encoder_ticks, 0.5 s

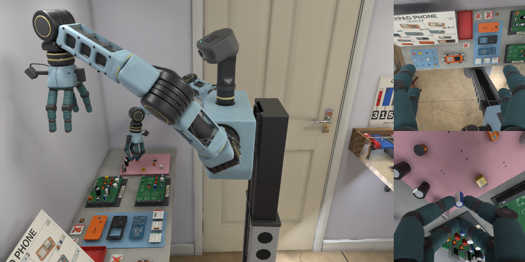R joints 97 67 -118 98 96 -58 -120, 484 -322 74, 11 17 -98, -85 53 0, 8, tips 18 -12 130, 19 12 131, -19 6 130, -19 -6 130. L joints 154 34 -130 63 -47 115 -70, 454 295 534, 0 0 -100, 0 -100 0, 112, tips 19 66 131, 19 -66 131, -19 -66 131, -19 66 131. Torso joints 776. Base. Camera 103 998 813, 4 -91 -41, -100 -5 0
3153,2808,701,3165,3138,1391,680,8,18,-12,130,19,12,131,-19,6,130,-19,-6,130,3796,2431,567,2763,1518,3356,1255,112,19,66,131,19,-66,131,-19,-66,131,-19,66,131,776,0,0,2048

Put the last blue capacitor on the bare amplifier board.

3197,2702,667,3451,2873,1355,1623,0,18,-6,128,19,1,126,-19,-3,125,-19,3,125,3794,2427,568,2754,1518,3359,1252,112,19,66,131,19,-66,131,-19,-66,131,-19,66,131,774,0,0,2048
